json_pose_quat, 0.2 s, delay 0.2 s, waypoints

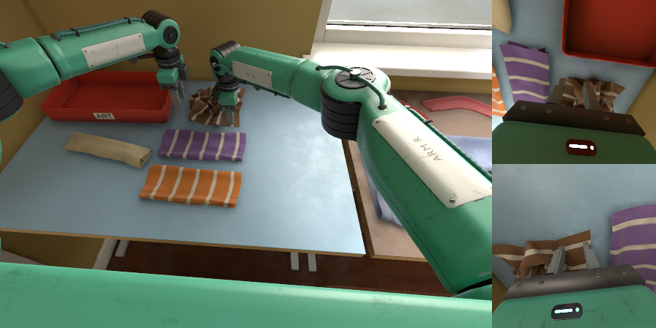R 723 99 14, 1 0 -100, -100 0 -1, 36. L 718 260 82, 0 0 -100, 100 0 0, 36. Base. Head 4 54. Camera 129 7 572, 58 4 -81, 7 -100 0
{"right": {"position": [0.723, 0.099, 0.014], "rotation": [0.002, -0.706, 0.708, -0.004], "gripper": 0.036}, "left": {"position": [0.718, 0.260, 0.082], "rotation": [0.003, -0.707, -0.707, 0.000], "gripper": 0.036}, "base": [0.000, 0.000, 0.000], "head": [0.071, 0.942]}

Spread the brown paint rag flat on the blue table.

{"right": {"position": [0.722, 0.099, 0.011], "rotation": [0.001, -0.706, 0.708, -0.002]}, "left": {"position": [0.719, 0.260, 0.081]}, "base": [0.000, 0.000, -0.001]}
